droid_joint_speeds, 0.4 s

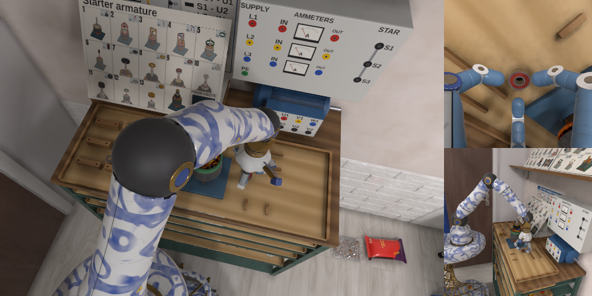R joints 13 32 -14 104 10 46 -140, 479 -186 32, -1 0 -100, -30 95 0, 39, tips 0 -28 133, 23 14 133, -23 14 132. Torso joints 507. Base. Camera 120 -158 797, 48 7 -87, 22 -97 4

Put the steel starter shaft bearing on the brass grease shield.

[0.01, 0.06, 0.04, 0.04, 0.02, -0.10, -0.02, 0.73, 0.000, 0.000, 0.000, 0.000, 0.000, 0.000, 0.000, 0.000, 0.000, 0.000, 0.000, 0.000, 0.000]
